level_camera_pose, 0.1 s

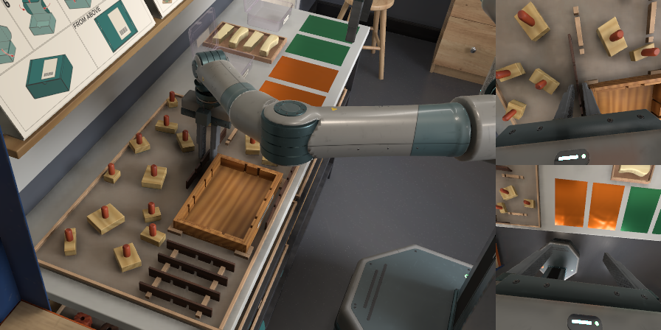R 358 692 1377, 0 100 0, 41 0 91, 128. L -29 922 1071, 0 100 0, 93 0 -37, 21. Base. Camera 953, 5 66 75, 100 -8 0
R590673594500600500541500591128 L493730518500600500593500463021 B500500500

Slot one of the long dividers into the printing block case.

L493730518501600500593500463006
